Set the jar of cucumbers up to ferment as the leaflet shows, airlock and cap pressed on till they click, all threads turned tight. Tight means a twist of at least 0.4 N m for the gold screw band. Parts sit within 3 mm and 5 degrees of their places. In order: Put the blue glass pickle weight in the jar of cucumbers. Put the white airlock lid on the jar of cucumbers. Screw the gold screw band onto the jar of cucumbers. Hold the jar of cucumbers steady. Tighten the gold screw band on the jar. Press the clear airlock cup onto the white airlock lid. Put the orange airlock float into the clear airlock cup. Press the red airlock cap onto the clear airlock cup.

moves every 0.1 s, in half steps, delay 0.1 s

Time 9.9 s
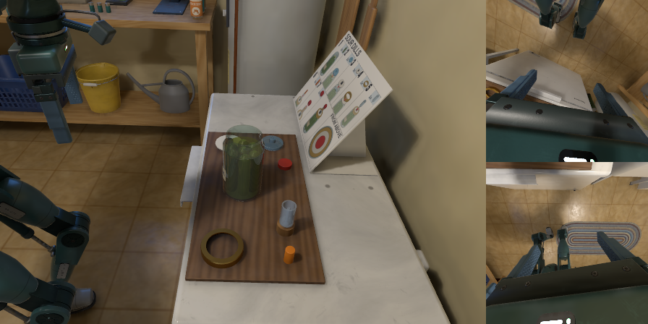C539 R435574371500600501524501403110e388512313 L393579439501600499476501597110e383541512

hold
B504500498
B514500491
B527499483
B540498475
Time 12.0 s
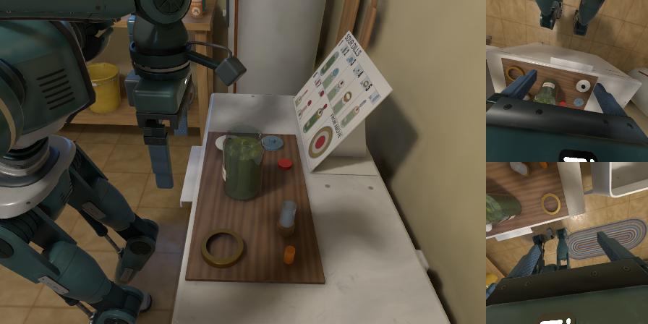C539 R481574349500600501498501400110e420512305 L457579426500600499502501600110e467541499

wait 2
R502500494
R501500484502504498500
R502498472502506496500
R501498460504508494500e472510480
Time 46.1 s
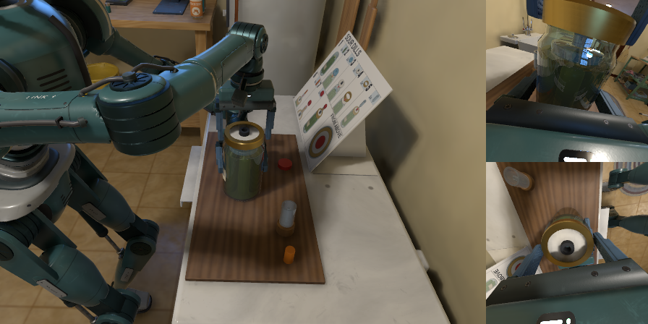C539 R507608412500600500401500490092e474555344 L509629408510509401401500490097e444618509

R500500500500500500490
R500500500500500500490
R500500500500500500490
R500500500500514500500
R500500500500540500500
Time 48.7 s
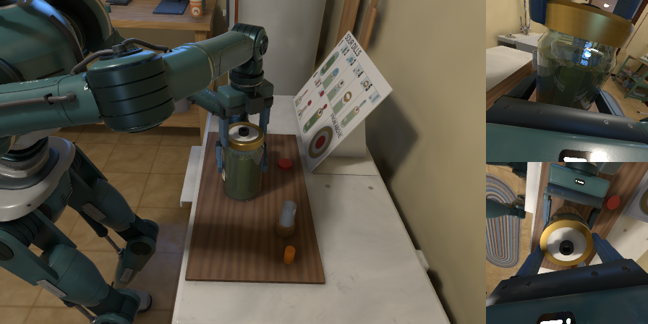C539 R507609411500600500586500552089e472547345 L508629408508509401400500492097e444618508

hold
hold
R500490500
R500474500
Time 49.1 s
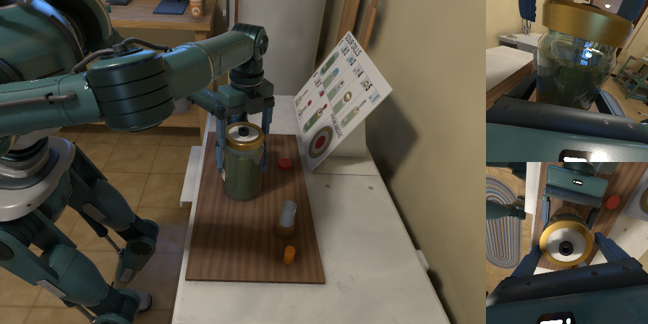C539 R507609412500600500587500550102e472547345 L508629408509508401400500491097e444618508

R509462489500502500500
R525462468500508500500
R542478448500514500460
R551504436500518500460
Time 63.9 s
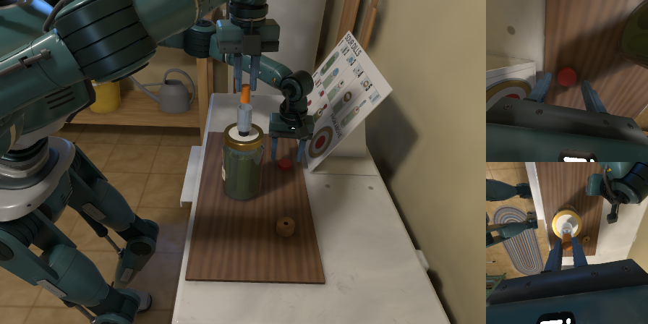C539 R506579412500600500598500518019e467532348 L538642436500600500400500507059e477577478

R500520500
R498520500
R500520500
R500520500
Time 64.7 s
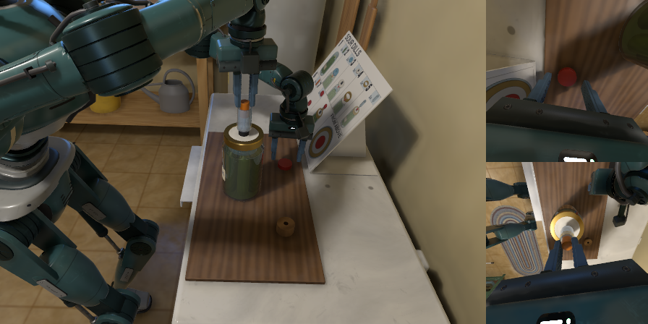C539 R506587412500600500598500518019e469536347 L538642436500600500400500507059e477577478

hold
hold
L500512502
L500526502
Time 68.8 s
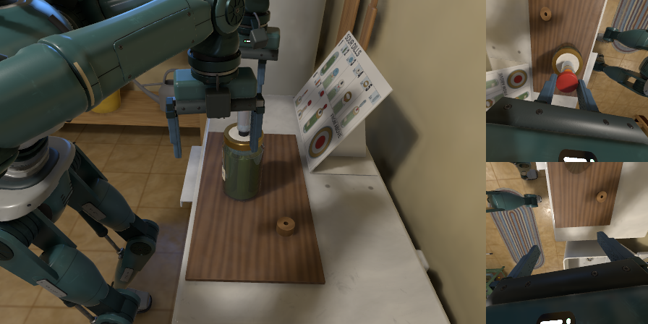C539 R495581362500600500598500518110e448537304 L507581411500600500400500507039e474543476

L496530498
L498534498
L500528500
L500522502
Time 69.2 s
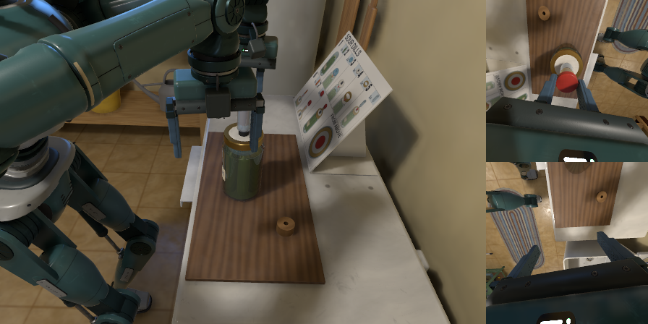C539 R495581362500600500598500518110e448537304 L507585411500600500400500507039e475545477

L498520500
L498512500
L500504500
hold
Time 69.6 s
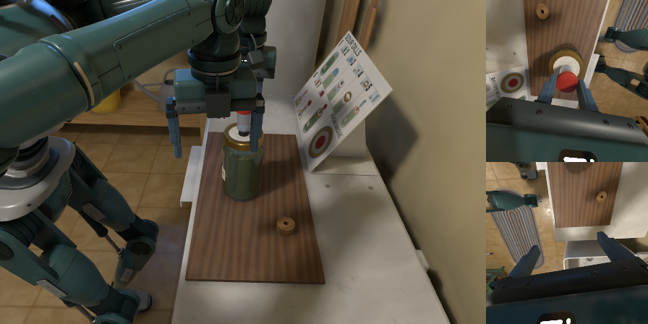C539 R495581362500600500598500518110e448537304 L507590411500600500400500507039e475547478

hold
L500504500
L500510500
L500514500
L500518500
L500518500
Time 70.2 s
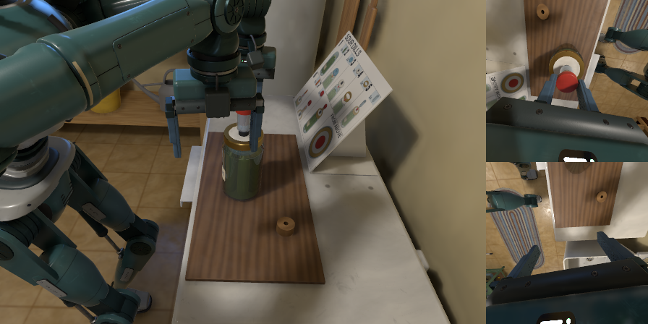C539 R495581362500600500598500518110e448537304 L507590411500600500400500507039e475547478

hold
L500512500
L500506500
L500502500
L500496500
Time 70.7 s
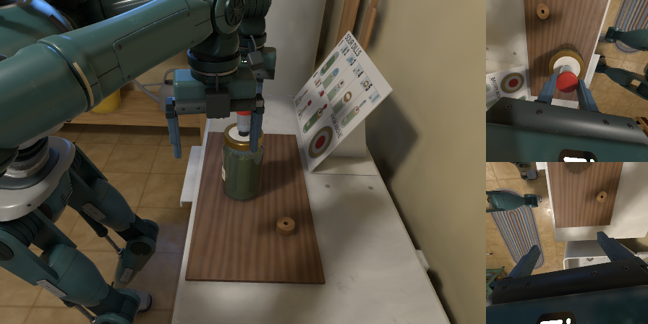C539 R495581362500600500598500518110e448537304 L507590411500600500400500507039e475548478

hold
hold
hold
L500498500500500500512
hold
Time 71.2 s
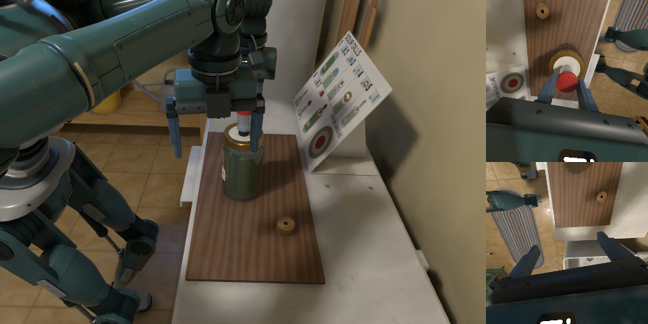C539 R495581362500600500598500518110e448537304 L507590411500600500400500507039e475548478

L500500500
hold
L500500500
L498484500
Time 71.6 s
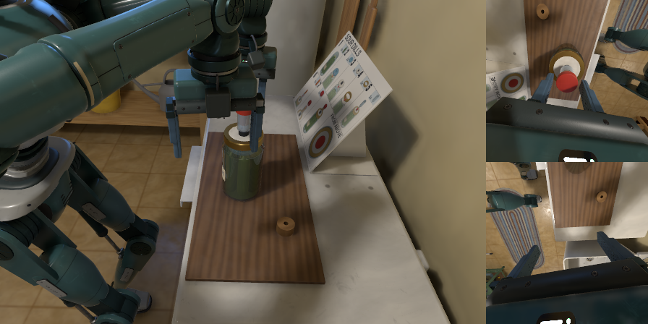C539 R495581362500600500598500518110e448537304 L507590411500600500400500507051e475547478

L490466505500500500540
L466460525500500500540
L441466545500500500540
L428470558500500500540
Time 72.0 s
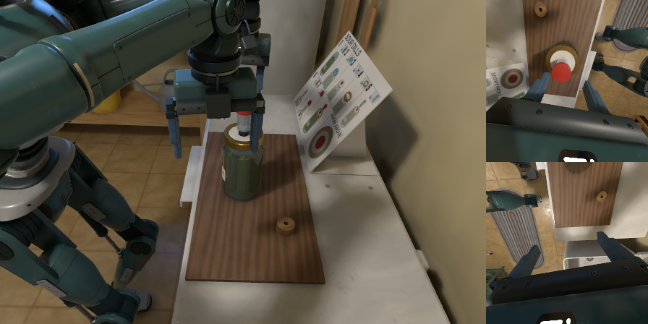C539 R495581362500600500598500518110e448537304 L502583414500600500400500507069e474545480

L423474560500500500536e472482577
L422476558e462466573
L424476556e459468568
L437482545e470482549
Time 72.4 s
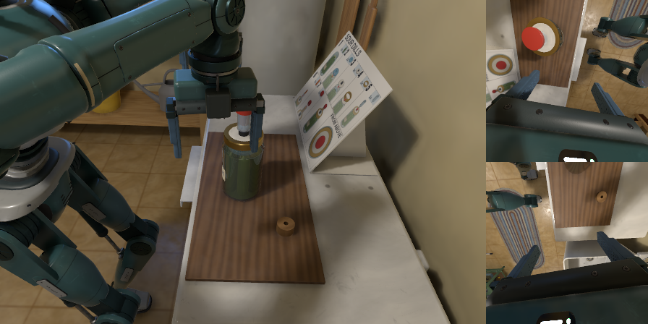C539 R495581362500600500598500518110e448537304 L486578427501600500400501508105e468540496

L458488531
L479494516
hold
hold
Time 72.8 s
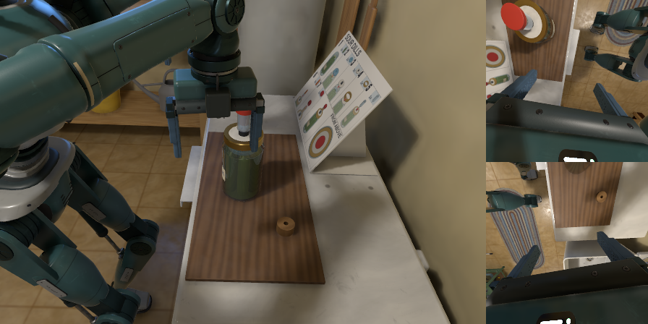C539 R495581362500600500598500518110e448537304 L479575433501600500400501508110e464538505

hold
hold
hold
hold
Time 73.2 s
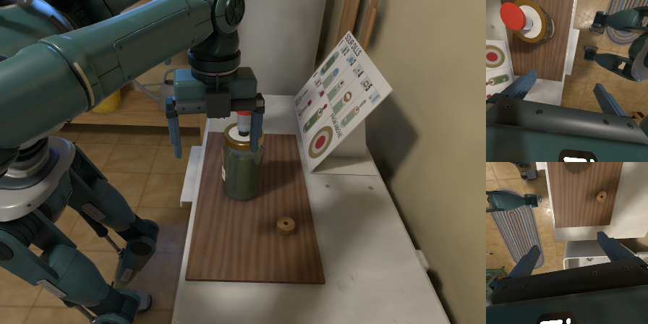C539 R495581362500600500598500518110e448537304 L479575433500600500400500508110e464538505

hold
hold
hold
hold
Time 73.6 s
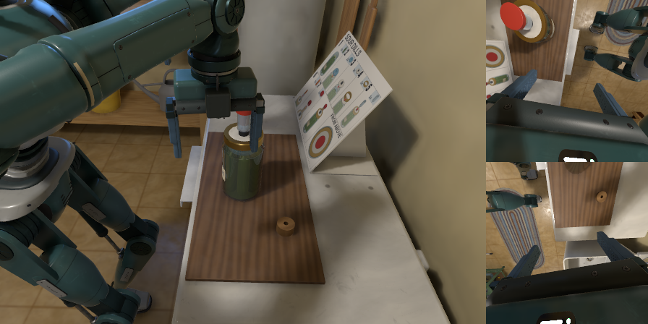C539 R495581362500600500598500518110e448537304 L479575433500600500400500508110e464538505

done
